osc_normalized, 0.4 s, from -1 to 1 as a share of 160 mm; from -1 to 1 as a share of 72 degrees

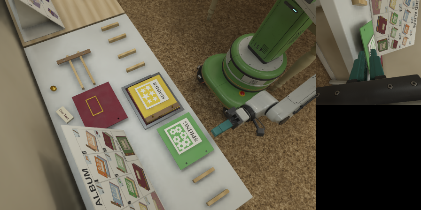R 716 344 37, 98 0 -21, 21 1 98, 12. Base. Camera 1069 420 773, -26 -34 -90, -87 50 6

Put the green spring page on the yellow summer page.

[0.144, -0.009, -0.091, -0.001, -0.016, 0.000, 0.75, 0.000, 0.000, 0.000]
